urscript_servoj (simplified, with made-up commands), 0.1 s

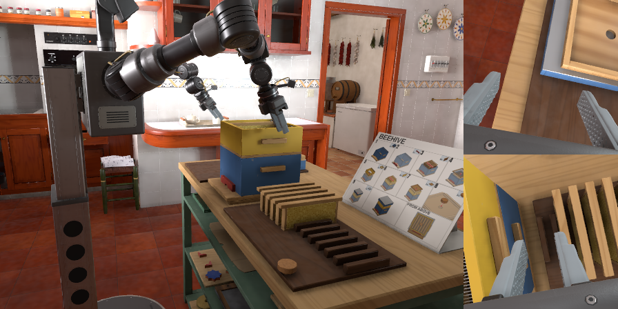R joints 127 50 -125 115 -66 -5 -22, 561 -374 291, 43 -5 -90, -12 -99 0, 31. L joints 111 47 -117 110 -51 -21 -38, 631 299 251, 61 -9 -79, -13 -99 1, 86. Torso joints 826. Base. Camera -128 -1323 470, 45 86 -23, 89 -46 1
right: servoj([2.2202, 0.8736, -2.1855, 2.0074, -1.1436, -0.0943, -0.3777])
right: rq_move(182)
left: servoj([1.9418, 0.8136, -2.0384, 1.9230, -0.8955, -0.3614, -0.6612])
left: rq_move(55)
set_torso([0.826])
set_base([0.000, 0.000, 0.0000])

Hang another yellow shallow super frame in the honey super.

right: servoj([2.0935, 0.9416, -2.1771, 1.9864, -1.0992, -0.1903, -0.4561])
left: servoj([1.9422, 0.8134, -2.0384, 1.9221, -0.8959, -0.3605, -0.6613])
set_base([0.000, 0.000, -0.0002])
